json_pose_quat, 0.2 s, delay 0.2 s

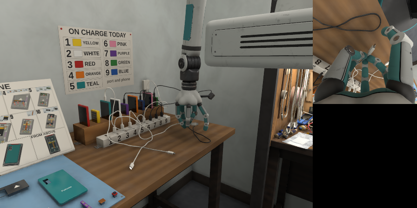R 425 -141 70, 0 0 -100, 3 100 0, 3, tips 0 -4 137, 69 -22 149, 6 10 139, -7 11 148, -11 -4 148. Base. Camera -31 560 354, 65 -72 -23, -74 -67 -1
{"arm": {"position": [0.425, -0.141, 0.070], "rotation": [0.001, 0.017, 1.000, 0.002], "gripper": 0.003, "thumb": [0.000, -0.004, 0.137], "index": [0.069, -0.022, 0.149], "middle": [0.006, 0.010, 0.139], "ring": [-0.007, 0.011, 0.148], "little": [-0.011, -0.004, 0.148]}, "base": [0.000, 0.000, 0.000]}

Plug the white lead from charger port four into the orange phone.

{"arm": {"gripper": 0.000, "thumb": [0.000, -0.002, 0.143], "index": [0.056, -0.018, 0.152], "middle": [0.004, 0.005, 0.141], "ring": [-0.007, 0.010, 0.147], "little": [-0.009, -0.003, 0.147]}}
